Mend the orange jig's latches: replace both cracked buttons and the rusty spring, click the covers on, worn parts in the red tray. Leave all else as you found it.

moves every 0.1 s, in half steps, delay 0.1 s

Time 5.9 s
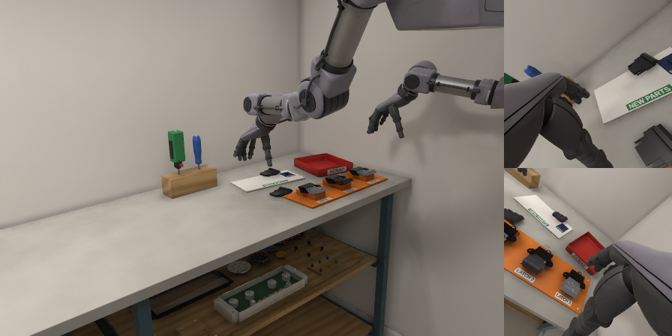C516 R607571590500600500437500578096t515488623i526605624m505606625r484606622l460602603e677531511 L498590581500600500563500422096t515512623i526395624m505394625r484394622l460398603e535525484

hold
Rm500498500
Rm500481499r501490501l500498501
Rm500456485r504458494l505476507
Rm500444462r505436467l511447495
Ri500499500m500457456r504447447l512439468
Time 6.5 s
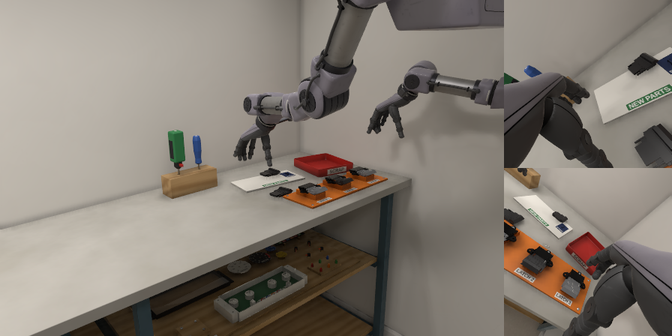C516 R607571590500600500437500578087t515488623i526605624m505574619r486579621l463589608e677531511 L498590581500600500563500422096t515512623i526395624m505394625r484394622l460398603e535525484

Rm500480467r501475456l508459453
Rm500495486r500496477l502488464
Ri500501500m500498493r500499493l499501484
Rm500500495r500500495l500501494
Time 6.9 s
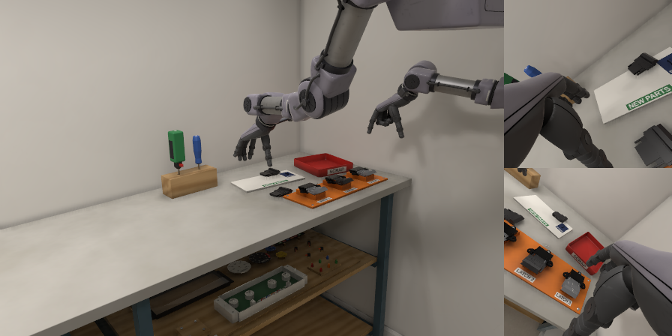C516 R607571590500600500437500578071t515488623i526604625m505543579r489540571l473537564e677531511 L498590581500600500563500422096t515512623i526395624m505394625r484394622l460398603e535525484

Rl500500496 B502501503
B507504512
B514509525
Rr500500499 B521514537
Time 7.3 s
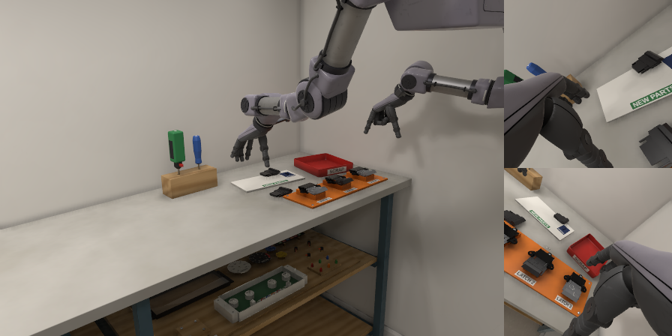C516 R602571591500600500435500576071t515488623i526605625m505543574r489540567l473538560e675531513 L494590579500600500565500424096t515512623i526395624m505394625r484394622l460398603e534525483

B526518548
B531521556
B535524564
B539528572
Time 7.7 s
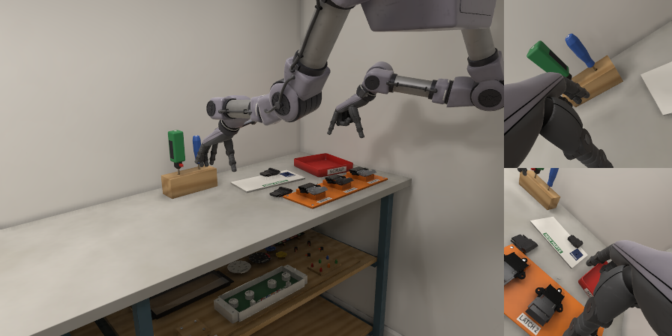C516 R569571594500600500424500565071t515488623i526605625m505543574r489540566l473538560e655531526 L463590566500600500576500435096t515512623i526395624m505394625r484394622l460398603e519525478

B541530576
B541529576
B541529576
B539528573
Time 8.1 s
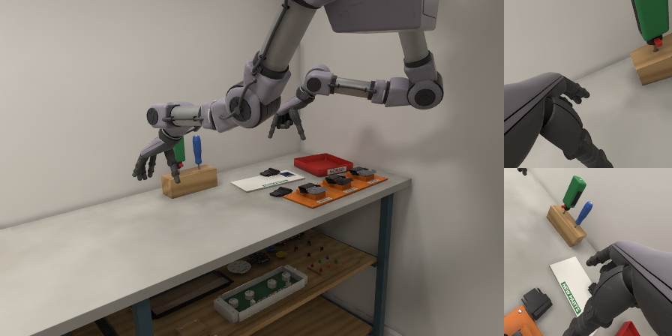C516 R517571589500600500411500546071t515488623i526605625m505543574r489540566l473538560e617531543 L421589537500600500589500454096t515512623i526395624m505394625r484394622l460398603e496525465

B538527570
B535524564
B530521556
B524517545
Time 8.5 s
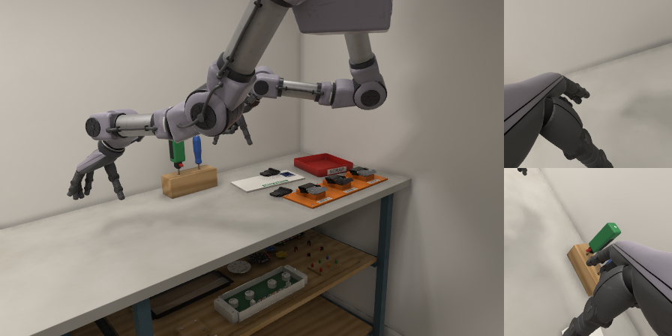C516 R473571574500600500404500527071t515488623i526605625m505543574r489540566l473538560e580531550 L389589504500600500596500473096t515512623i526395624m505394625r484394622l460398603e478525448

B519513535
B513508523
B506504511
hold
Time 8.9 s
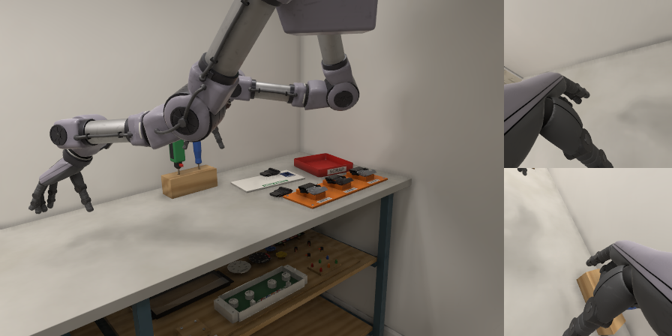C516 R454571564500600500402500518071t515488623i526605625m505543574r489540566l473538560e560531550 L378589486500600500598500482096t515512623i526395624m505394625r484394622l460398603e470525437

hold
hold
hold
hold
hold
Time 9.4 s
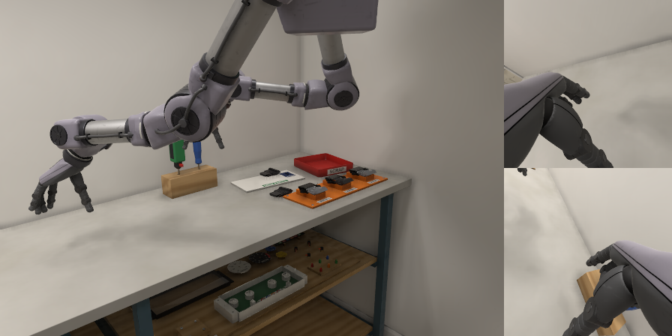C516 R455571564500600500402500518071t515488623i526605625m505543574r489540566l473538560e559531550 L378590487500600500598500482096t515512623i526395624m505394625r484394622l460398603e470525437

R519506503500510500500t500502501i500498501
R544514505500522500500t500505501i499494501
R571524508500540500500t500509501i499491501
R585528512500556500500t500511501i499490500
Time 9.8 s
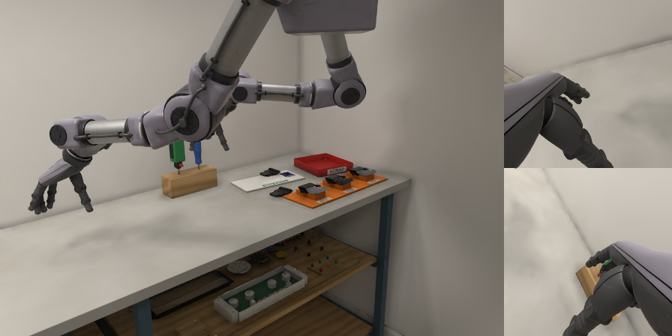C516 R461573565500600500404500529067t515490624i525601626m505543574r489540566l473538560e564529549 L378590487500600500598500482096t515512623i526395624m505394625r484394622l460398603e469525437

R586530511500566500500t500512501i499490500
R582528510500568500500i499490500
R576526508501568498500t500504499i500495500
R573524512501570498500t500501498i500497500
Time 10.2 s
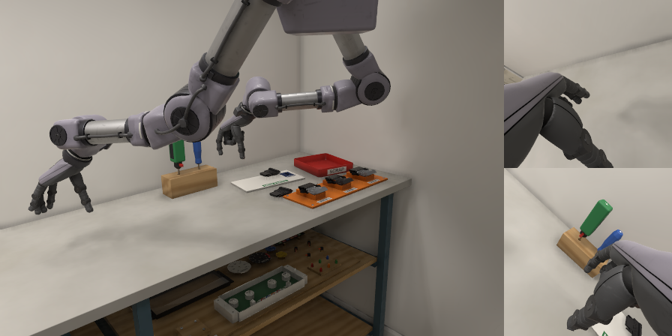C516 R477579567499600499425500566048t515504626i524589626m505543574r489540566l473538560e577526538 L378590486500600500598500482096t515512623i526395624m505394625r484394622l460398603e469525437

R570524510501570498500t500499499i500499500
R567524510501570498500t500503500
R566524509501568498500t500508500i499490500m500500499r500500499l500500499
R566524509501568498500t500501500i500499500m500500501r500501500l500499500
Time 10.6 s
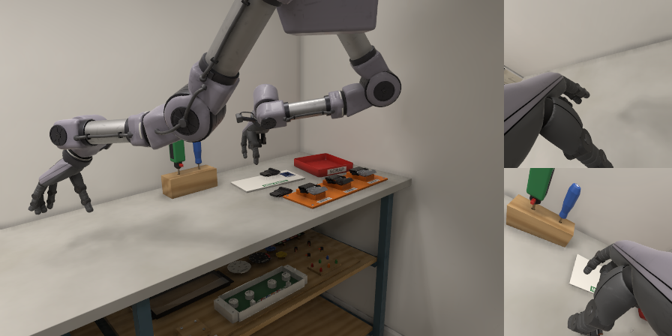C516 R494584570500600500474500596045t515505625i524586626m505543574r489540566l473538560e581526528 L378590486500600500598500482096t515512623i526395624m505394625r484394622l460398603e469525437

R566524509501570498500t500502500i500497500m500500501l500499500
R566522509501570498500t500498500i501505500m500500501r500500501l500500501
R568524509500570500500
R572524511501570498500l500501500
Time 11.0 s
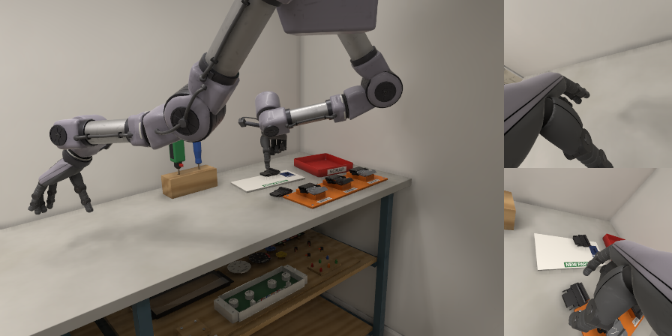C516 R509589572499600500525500597041t515508625i524584626m505543575r489540566l473537560e581527525 L378590486500600500598500482096t515512623i526395624m505394625r484394622l460398603e469525437

R576526511499570497500
R579528511499568497500
R586530511501564498500
R588532512501560498500
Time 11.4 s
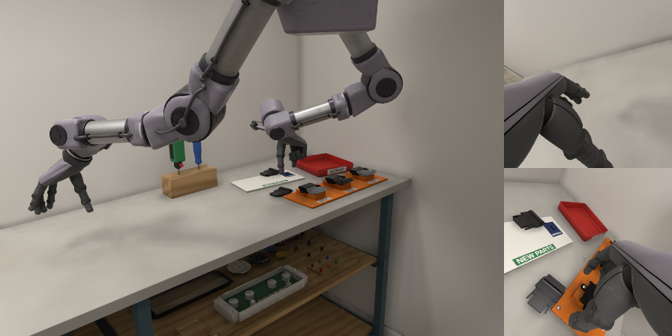C516 R526595574500600501569499572043t515507625i524586626m505543575r489540566l473538560e583524531 L378590486500600500598500482096t515512623i526395624m505394625r484394622l460398603e469525437

R566534509499542497500
R539530506499522497500
R516520501498510499500
hold
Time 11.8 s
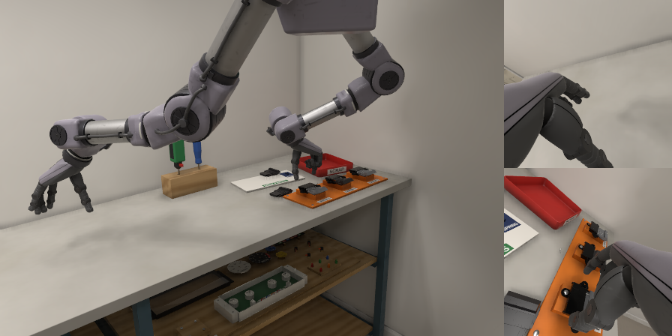C516 R538602576501600501586498551043t515507625i524586626m505543575r489540566l473538560e586520538 L378590486500600500598500482096t515512623i526395624m505394625r484394622l460398603e469525437

R499500502500500500500
hold
R500502500
R500516500
R499530497
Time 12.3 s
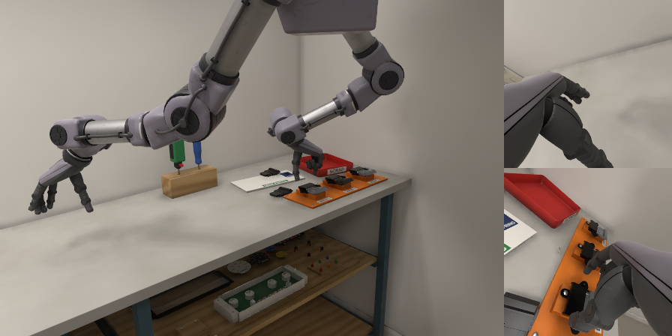C516 R539602576501600501586498550043t515507625i524586626m505543575r489540566l473538560e586520539 L378590486500600500598500482096t515512623i526395624m505394625r484394622l460398603e469525437

R499536497
R498534499
R500524500
R500512500
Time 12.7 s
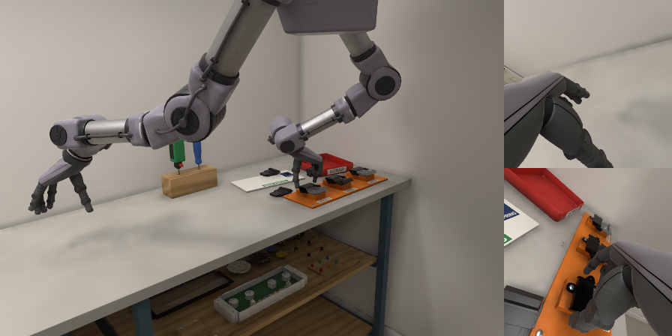C516 R539610576501600501586498550043t515507625i524586626m505543575r489540566l473538560e582523535 L378590486500600500598500482096t515512623i526395624m505394625r484394622l460398603e469525437

hold
R500502500
hold
R500500500
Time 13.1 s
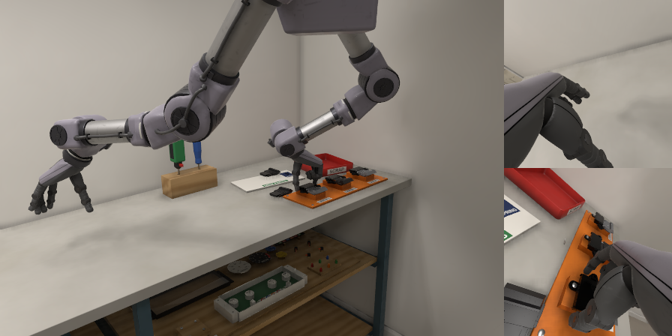C516 R539611576501600501586498550043t515507625i524586626m505543575r489540566l473538560e582524535 L378590486500600500598500482096t515512623i526395624m505394625r484394622l460398603e469525437

hold
hold
hold
R502500501
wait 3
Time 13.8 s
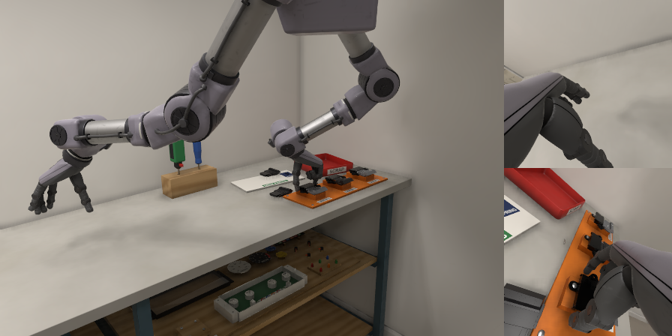C516 R539611576501600501586498550043t515507625i524586626m505543575r489540566l473538560e582524535 L378590486500600500598500482096t515512623i526395624m505394625r484394622l460398603e469525437

Rt500502500i500497500
Rt500503500i500496500
Ri500496500
Rt500503500i500495500
Ri500495500
Ri500495500
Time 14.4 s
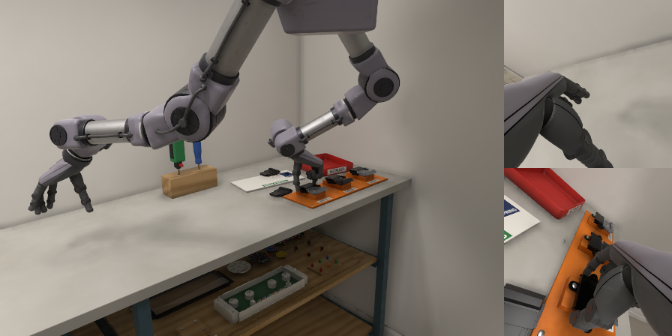C516 R539611576501600501586498550037t515510625i524580626m505543575r489540566l473538560e582524535 L378590486500600500598500482096t515512623i526395624m505394625r484394622l460398603e469525437

Rt500497500i500495500
Rt500507500i499492499m500500499r500500499
Rt502528495i498473492m500500497r500500497l500500498
Rt504547486i497457481
R500496500t505552482i496453477m500500497r500500497l500500497
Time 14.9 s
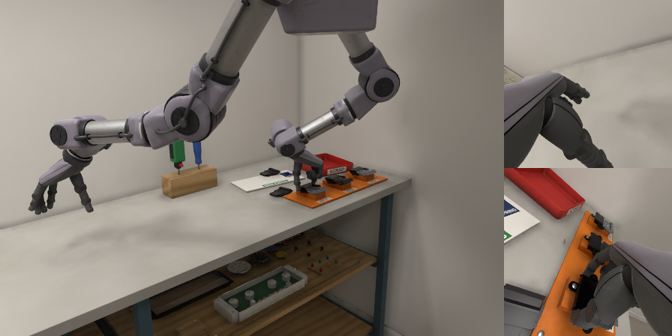C516 R539611576501600501586498550033t515512625i523576625m505544573r489540565l473538559e582524535 L378590486500600500598500482096t515512623i526395624m505394625r484394622l460398603e469525437

R501488498t506552480i496451475m500500497r500500497
R501482498t507552480i496450474m500500497r500500497l500500498
R503476499t507550480m500500497r500500497l500500498
R504476500t509549481m500500497r500500497l500500498
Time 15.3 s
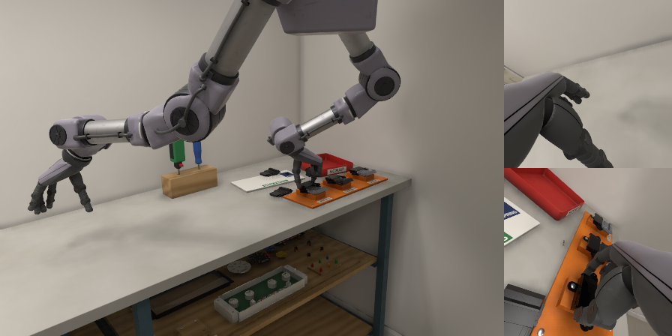C516 R538609575501600501587499550030t511516624i523579625m505544569r489540561l473538556e583523535 L378589486500600500598500482096t515512623i526395624m505394625r484394622l460398603e469525437

R499476502t511545482i495445473m500500497l500500498
R500478500t511543483m500500497r500501497l500501498
R500478500
R500482500t510544483m500500497l500501498
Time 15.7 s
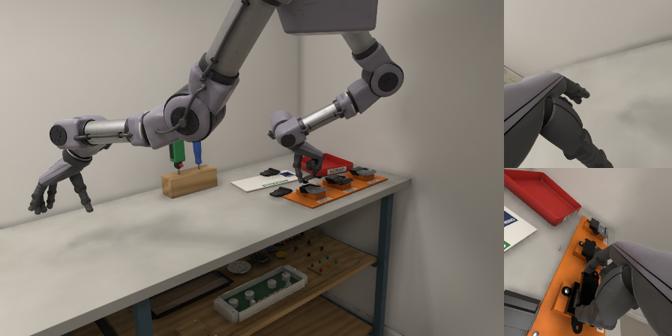C516 R539604576501600501586499550029t511518624i524581624m505544566r488541558l473538553e585521537 L378590486500600500598500482096t515512623i526395624m505394625r484394622l460398603e469525437

Rt511544483m500501498r500501499l500501498
hold
hold
R483500486502500501500t509538487i496451481m500501499r500501499l500501499
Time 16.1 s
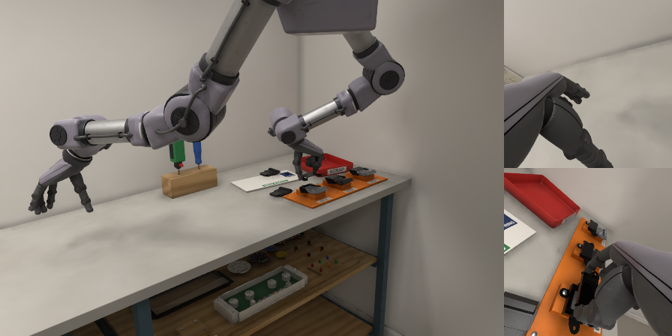C516 R539602576501600501586498550030t513518624i524581624m505544563r488542556l472539551e586519539 L378590486500600500598500482096t515512623i526395624m505394625r484394622l460398603e469525437

R465502470505500503500t507530492i496457487
R446504451508500505500t507522496i497465492r500501499
R435504441511500509500t505519497i497469494
R428504434512498510500t504520497i497474495
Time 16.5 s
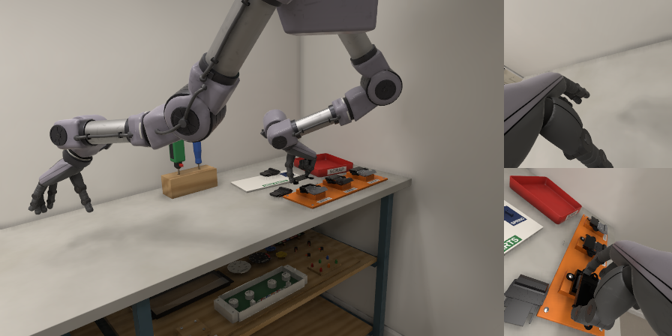C516 R530603568498600505586499550033t516513625i523577625m505545562r488543555l472540551e582525528 L378590487500600500598500482096t515512623i526395624m505394625r484394622l460398603e469525437

R429510437514498511500t503521497i498478495
R441534447512500510500t503521497i498480496
R457558463509500508500t502520497i498481495
R478562479t502519498i498482496
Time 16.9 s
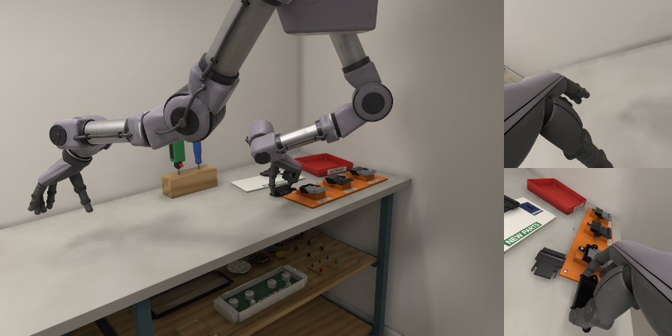C516 R516608556491599514586501551034t517511625i523576626m505545562r488543555l472540550e570533507 L378590486500600500598500482096t515512623i526395624m505394625r484394622l460398603e469525437

R491556492t502518498
R500536500502500501500t502517498i498483496
R502518501
hold
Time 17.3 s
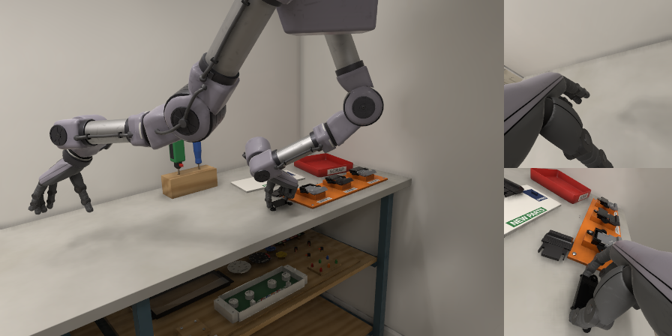C516 R514618554490598516586501551034t517511625i523576626m505545562r488543555l472540550e564535505 L378590487500600500598500482096t515512623i526395624m505394625r484394622l460398603e469525437

Ri498484497
Rt501517498
R500500500
Rt501513499i499488498
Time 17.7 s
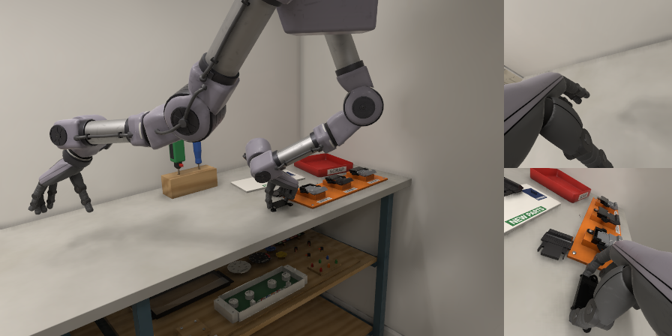C516 R514618554489598516586501551034t516511625i523576626m505545562r488543555l472540550e564535505 L378590486500600500598500482096t515512623i526395624m505394625r484394622l460398603e469525437

Rt501504500i500496500
Rt501499500i500500499
Ri500501500
Rt501499500
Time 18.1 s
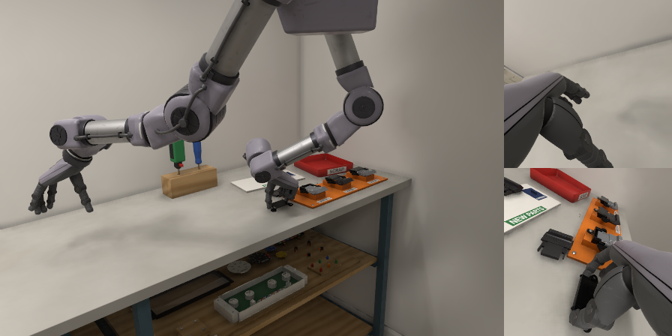C516 R514618554489598516586501551037t516509625i523577626m505545562r488543555l472540550e564535505 L378590486500600500598500482096t515512623i526395624m505394625r484394622l460398603e469525437

Rt500499500i500501500
Rt500497500i500502500
Rt500496500i501506500m500499503r500499503l500499502
Rt499498500m500498507r500497506l501498505
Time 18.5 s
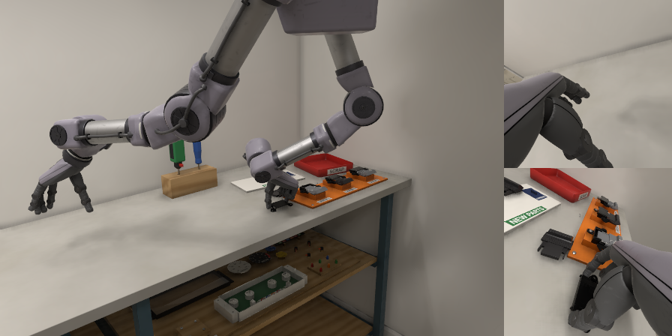C516 R514618554489598516586501551040t516507625i523579626m505545562r488543555l472540551e564535505 L378590486500600500598500482096t515512623i526395624m505394625r484394622l460398603e469525437

Rt499500500m500499508r500497507l501498506
Rt499502500m500499507r500498506l500498506
Rt499503500m500500505r500500505l500499504
R500498500l500500503
